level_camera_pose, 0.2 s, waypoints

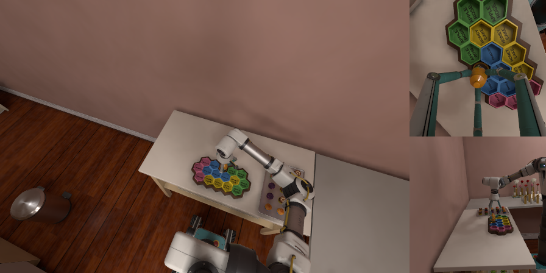R 115 1003 406, 8 99 10, -98 9 -16, 36, tips 0 -23 199, 22 13 199, -22 13 199. Base. Camera 1087, 0 86 52, 100 0 0
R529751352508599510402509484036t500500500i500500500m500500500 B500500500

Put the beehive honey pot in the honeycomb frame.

R528751351507599510402508484022t500510498i486492496m515492496
